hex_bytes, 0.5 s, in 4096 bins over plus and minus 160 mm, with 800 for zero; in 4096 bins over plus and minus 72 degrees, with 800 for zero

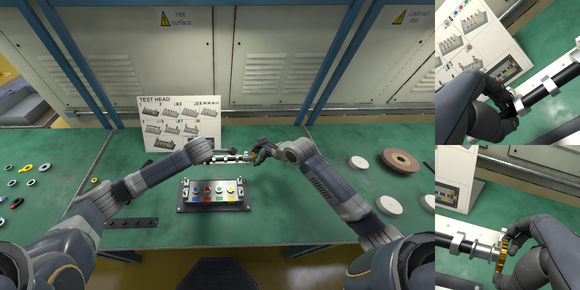R 161 561 409, -38 92 -1, 10 5 99, 38, tips 14 18 124, 24 79 126, 5 64 123, -11 43 56, -22 41 51. L -42 563 402, 0 100 1, 3 1 -100, 9, tips 16 -35 124, 24 -58 126, 6 -59 125, -10 -43 56, -22 -42 51. Base. Camera 710, 0 76 65, 100 0 0

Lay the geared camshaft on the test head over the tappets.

85F4098D0800800800C028008008008008008008008008008008008008008008006DDBE585B800800800FFF800800800800800800800800800800800800800800800800800800
